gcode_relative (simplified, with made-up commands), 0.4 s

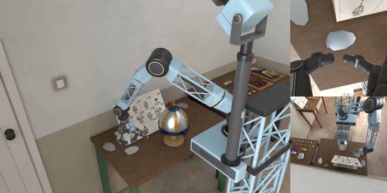R 625 359 87, -4 -8 -100, -26 -96 9, 18, tips 0 -22 158, 30 122 159, 0 20 160, -30 125 157. Base. Camera -583 1009 1200, 73 -48 -49, -58 -81 -6

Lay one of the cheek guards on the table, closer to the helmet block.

G91 G1 X11.9 Y23.2 Z-36.3 A1.4 B-0.7 C4.7 S18.1
